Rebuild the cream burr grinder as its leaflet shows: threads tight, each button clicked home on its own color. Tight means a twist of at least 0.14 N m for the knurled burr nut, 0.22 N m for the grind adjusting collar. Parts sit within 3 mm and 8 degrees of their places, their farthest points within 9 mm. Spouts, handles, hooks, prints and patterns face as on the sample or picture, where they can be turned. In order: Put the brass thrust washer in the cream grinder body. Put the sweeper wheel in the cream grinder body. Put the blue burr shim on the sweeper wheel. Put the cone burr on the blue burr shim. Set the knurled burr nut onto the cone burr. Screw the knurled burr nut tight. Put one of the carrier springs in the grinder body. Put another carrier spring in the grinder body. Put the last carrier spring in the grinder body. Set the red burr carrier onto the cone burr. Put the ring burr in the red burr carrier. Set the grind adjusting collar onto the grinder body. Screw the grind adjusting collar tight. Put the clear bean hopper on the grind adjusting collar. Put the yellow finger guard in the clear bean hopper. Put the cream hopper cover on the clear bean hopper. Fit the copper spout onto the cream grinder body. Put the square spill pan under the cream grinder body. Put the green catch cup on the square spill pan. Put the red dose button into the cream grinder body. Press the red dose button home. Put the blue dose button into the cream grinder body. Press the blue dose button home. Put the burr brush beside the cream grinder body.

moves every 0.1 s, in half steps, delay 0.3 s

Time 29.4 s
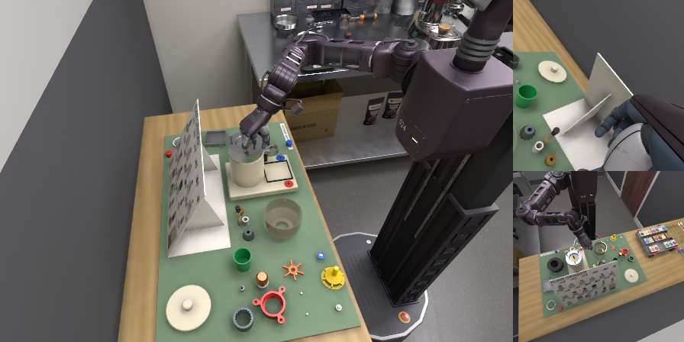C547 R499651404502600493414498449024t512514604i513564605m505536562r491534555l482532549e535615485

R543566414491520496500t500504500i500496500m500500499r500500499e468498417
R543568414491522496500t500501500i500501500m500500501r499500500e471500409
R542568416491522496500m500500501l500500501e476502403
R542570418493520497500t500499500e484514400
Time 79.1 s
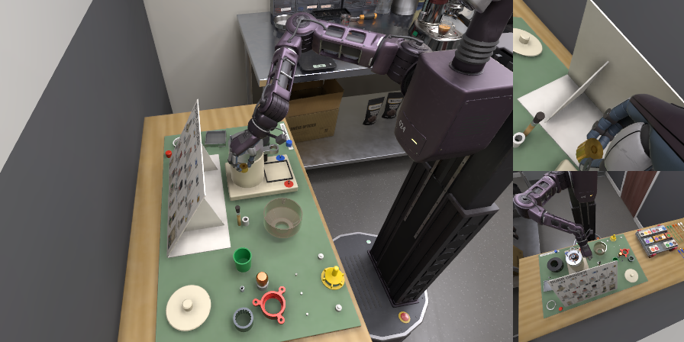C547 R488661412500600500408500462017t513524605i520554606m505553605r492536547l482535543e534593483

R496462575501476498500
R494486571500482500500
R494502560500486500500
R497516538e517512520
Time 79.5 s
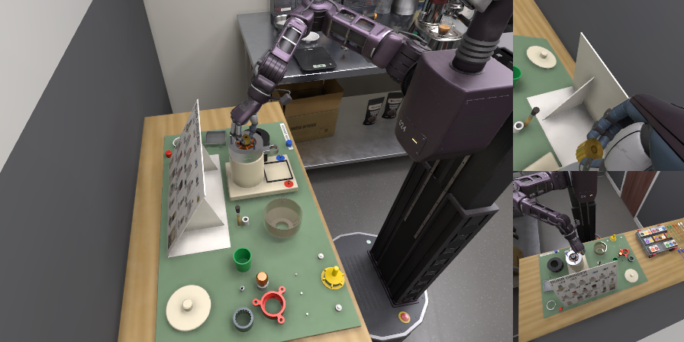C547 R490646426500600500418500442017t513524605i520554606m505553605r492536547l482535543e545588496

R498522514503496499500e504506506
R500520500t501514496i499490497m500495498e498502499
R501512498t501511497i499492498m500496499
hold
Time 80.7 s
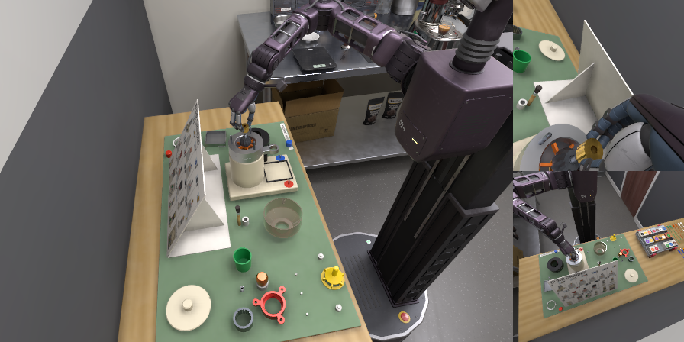C547 R488650437500600500424500435018t513523605i520554606m505554605r492536547l482535543e549592501

R503510499
R503512499
R502512496
R501512498
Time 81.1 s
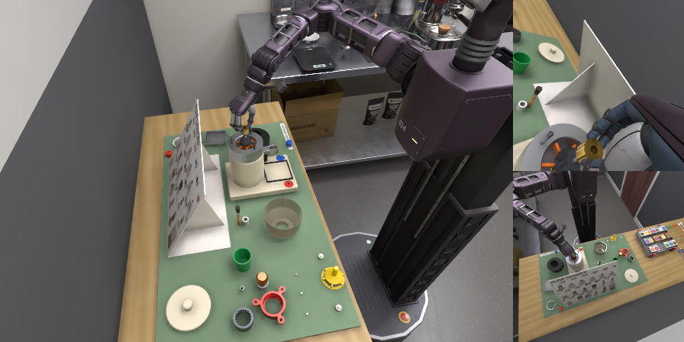C547 R488652437500600497424498435018t513523605i520554606m505554605r492536547l482535543e549593502

R501510498
R503510499
R503508497
Rt501514496i499491497
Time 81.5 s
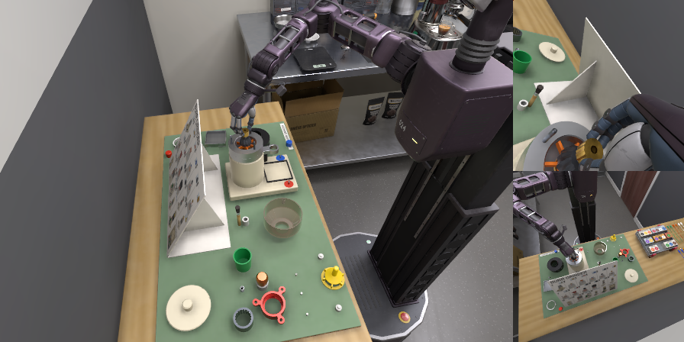C547 R488655437500600497424498435018t513523605i520554606m505554605r492536547l482535543e549594501

R501498498t501516495i499490496m500495498
Rt502516495i498489496m500494498
hold
Rm500495498
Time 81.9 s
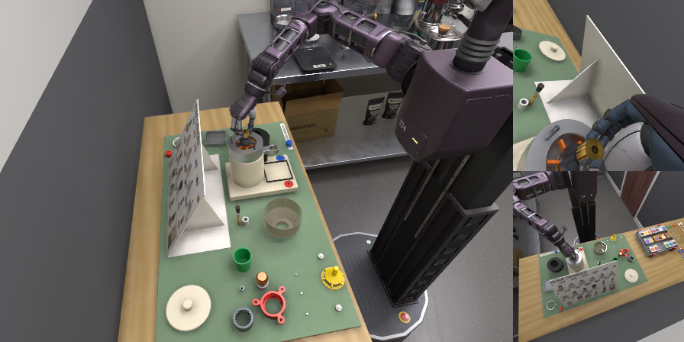C547 R488656437500600497424498435017t512523604i520553606m505554605r492536547l482535543e549595501

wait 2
R503500497504512502500t502514496i499491497m500496499
R505500498508528501500t502516495i499490497m500495498
R505500498506558501500e491508492
R503500497503586499500t503517494i498489496m499493497
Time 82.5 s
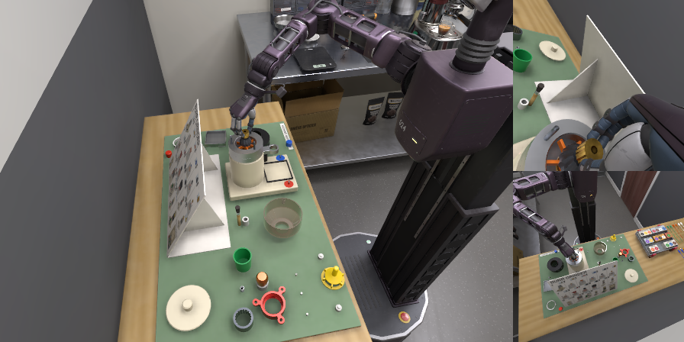C547 R488655437500600497422498437017t512523604i520553605m505554605r492536547l482535543e548594501

R501500498499604502500t504519494i498488496m499491497
R501500498499608502500t504521493i498486495m499490496e456490451
R502500496499608502500t504522492m500490496e449464430
R502500496500608500500e446438407
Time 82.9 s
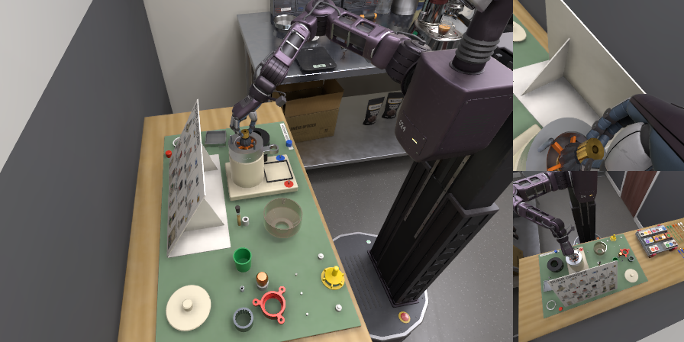C547 R488656437500600500401500484017t512524604i520553605m505554605r492536547l482535543e545595498

R503500497500608500500e452426393
R503498499500608500500e461420377
R503498499500608500500e472430373
R503498499500602500500e482448384
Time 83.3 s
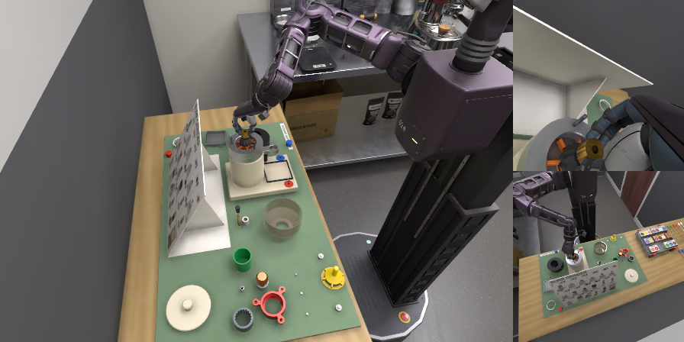C547 R488656437500600500417500555016t512524604i521553605m506554605r492536547l482535543e534585481

R502498496500566500500
Rt506522492i497486495e497490471
R503498499500504500500
Rt506519494i497488496m499492497
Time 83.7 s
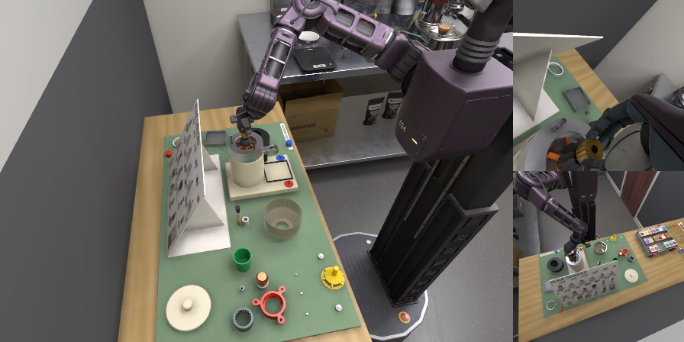C547 R488656437500600500467500594016t511524604i521553605m506554605r492536547l482535543e530575460

Rt504516495i497489497m499495498
R502498496500498500500t502508498i499494498m500497499
R503500497500494500500t499500500i501499500m501500500e503492497
R503500499500470500500t499498500i501501500m501502500e508486508
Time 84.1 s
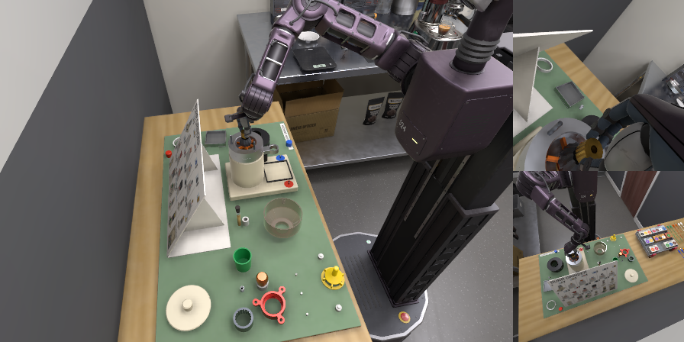C547 R488656437500600500469500595017t513524604i520553606m505553605r492536547l482535543e530574459

R501500498500432500500t499496500i500504500m500504500
R501500498500402500500t500495500i500506500m500506500r500500501l500500501
R503500497501390498500i499505499m500506500r500498505l500498504e527518605
R505500498501390498500t500498500m500503500r500499504l500499503e531556631
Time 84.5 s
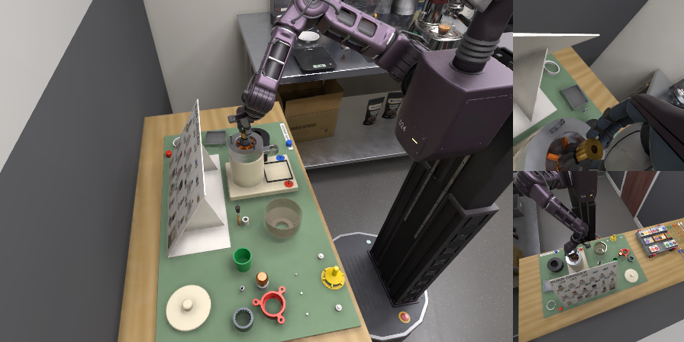C547 R488656437500600500449500586022t513521605i521556606m506556605r492536547l482535543e532572461

R503500499500390500500l501498504e541584639
R502498501499390502500t500501500m500499500r500500502l500500502e552592629
R502498501500390500500e553580601
R502498501500396500500r500500502l500500501
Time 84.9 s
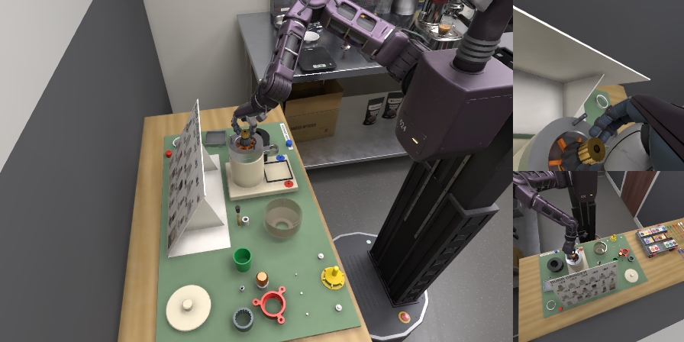C547 R488656436500600500401500517030t513518605i520561605m506561605r492535551l482533547e538580484

R500500500500404500500r500500502l500500501
R500500500498412499500
R500500500498418499500r500500502l500500501
R498498499500420500500
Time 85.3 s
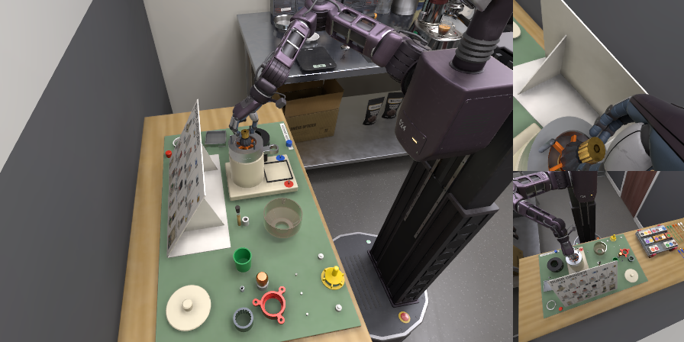C547 R489656437500600501410501456029t513519605i520561605m506560605r492534553l482534548e547591499

R501498498500418500500
R503498497500408500500
R503500497500398500500
R502500494500392500500
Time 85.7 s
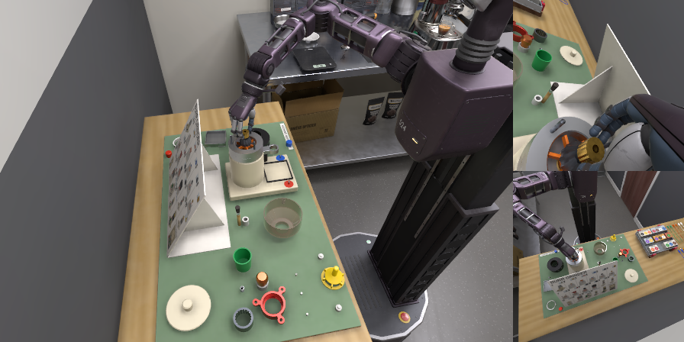C547 R488656437500600501454501411029t513519605i520561605m506560605r492534555l481534549e546594499

R502498494498396499500
R502498494498432499500
R503498497500470500500
hold
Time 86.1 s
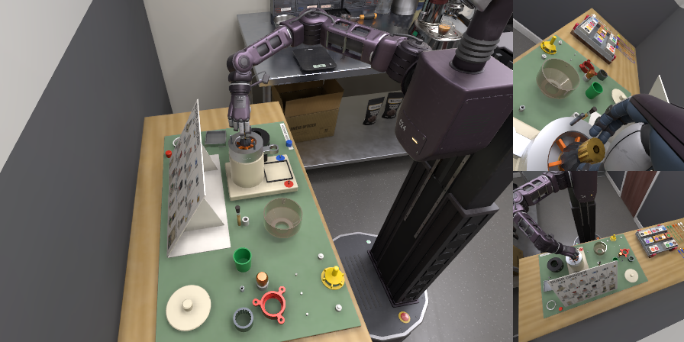C547 R488656437500600500516500401029t513519605i520561605m506560605r492534555l481534549e538601491

hold
hold
hold
Rt500505500i500496500m500495500l501499501
